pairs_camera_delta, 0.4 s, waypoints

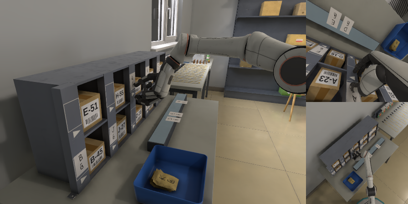R -64 -51 853, -90 17 41, 17 98 -3, 36, tips 21 36 177, 33 93 178, 9 93 178, -14 57 94, -30 56 84. Base. Camera 485, 1 -93 -36

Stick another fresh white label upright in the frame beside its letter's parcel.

position x=-9 y=+9 z=-18 rotation rx=-0.2 ry=+0.1 rz=-0.7 grip=-4 thumb thumb_x=+0 thumb_y=+4 thumb_z=-1 ring ring_x=+0 ring_y=+0 ring_z=+0 little little_x=+1 little_y=+0 little_z=-1 | base forward=+0 left=+0 turn_left=+0.0
